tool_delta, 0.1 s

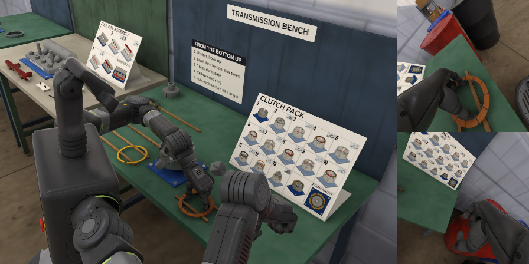R 167 624 541, 0 100 1, 82 0 58, 20, tips 17 22 107, 17 71 108, 6 44 74, -10 41 66, -21 39 60. L 14 846 852, 0 100 0, -74 0 67, 46, tips 11 1 126, 19 -79 126, 5 -41 64, -10 -37 59, -21 -38 54. Base. Camera 1713, 1 55 84, 100 -2 0

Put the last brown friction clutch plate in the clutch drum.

R500500500500500500501i500500500m500500500r500500500l500500500 L499501498499500500540t498529489i500475497m500500500r500500500l500500500 B500500500
